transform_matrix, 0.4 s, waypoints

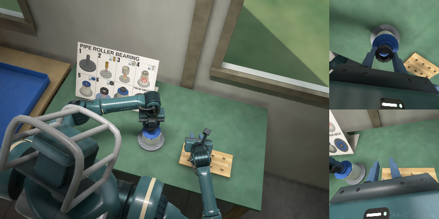R 468 -323 166, 78 16 -60, 19 -98 -1, 28. L 474 -111 141, 2 1 -100, 31 -95 0, 47. Base. Camera -162 -266 1262, 55 9 -83, 26 -96 7
right matrix: 0.595 0.192 0.781 0.468 0.110 -0.981 0.157 -0.323 0.796 -0.007 -0.605 0.166; gripper: 0.028
left matrix: 0.951 0.309 0.016 0.474 0.309 -0.951 0.007 -0.111 0.017 -0.002 -1.000 0.141; gripper: 0.047
base: 0.000 0.000 0.000

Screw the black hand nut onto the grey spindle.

left matrix: 0.951 0.309 0.015 0.477 0.309 -0.951 0.007 -0.114 0.017 -0.002 -1.000 0.136; gripper: 0.041
